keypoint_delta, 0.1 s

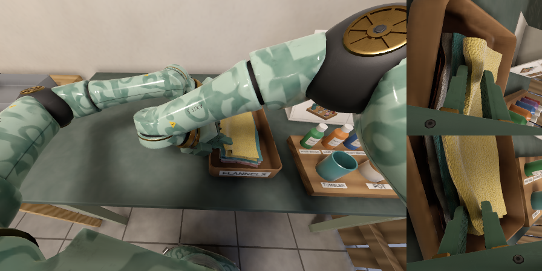R 63 347 246, 74 63 25, 65 -76 -2, 19. L 71 347 419, 73 61 30, 65 -76 -3, 18. Base. Head 14 52. Camera 1242, 0 78 62, 100 0 0

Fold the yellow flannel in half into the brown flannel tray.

R500496501496503499497504499 L500497500501500501494506501 B500500500
